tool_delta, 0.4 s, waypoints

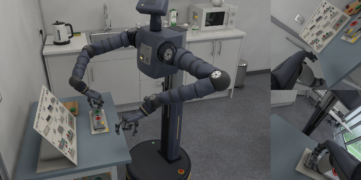R -272 833 1336, 0 100 0, 98 0 18, 28, tips 15 25 124, 24 68 125, 6 68 125, -10 40 66, -21 39 59. L -62 775 983, -25 94 -25, 95 29 13, 66, tips 15 -6 125, 24 -87 125, 7 -87 125, -10 -40 66, -21 -39 59. Base. Camera 897, -1 48 88, 100 2 0

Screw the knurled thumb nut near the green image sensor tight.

R500500499500500486501t499500500i500500500m500500500l500500500 L500500500500500500501t500500500i500501500m500500500r500500500l500500500 B500500500
